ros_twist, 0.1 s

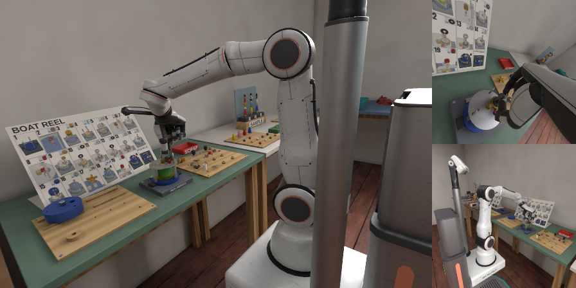R 606 10 127, 8 -6 -100, 65 -75 10, 10, tips 25 43 155, 25 86 157, 9 63 91, -14 60 81, -31 59 74. Base. Camera -160 533 426, 66 -69 -30, -74 -67 -8

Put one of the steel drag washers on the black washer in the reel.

twist: {linear: {x: 0.000, y: 0.000, z: -0.024}, angular: {x: 0.00, y: 0.00, z: 0.00}}
gripper: {position: 0.000}
thumb: {thumb_x: 0.000, thumb_y: 0.000, thumb_z: 0.000}
index: {index_x: 0.000, index_y: 0.000, index_z: 0.000}
middle: {middle_x: 0.000, middle_y: 0.000, middle_z: 0.000}
ring: {ring_x: 0.000, ring_y: 0.000, ring_z: 0.000}
little: {little_x: 0.000, little_y: 0.000, little_z: 0.000}
cmd_vel: {linear: {x: 0.000, y: 0.000}, angular: {z: 0.00}}
